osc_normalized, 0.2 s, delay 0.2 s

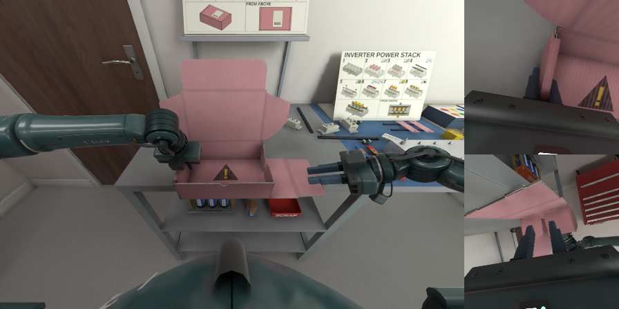R 391 -223 854, 25 85 -47, -96 29 2, 26. L 461 143 822, 39 2 -92, -1 -100 -3, 9. Base. Head 0 42. Camera 112 0 1182, 74 0 -67, 0 -100 0

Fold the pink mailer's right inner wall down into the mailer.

[-0.093, -0.139, -0.197, -0.127, 0.038, -0.168, 1.00, 0.000, 0.000, 0.000, 0.000, 0.000, 0.000, 1.00, 0.000, 0.000, 0.000, 0.000, 0.000]
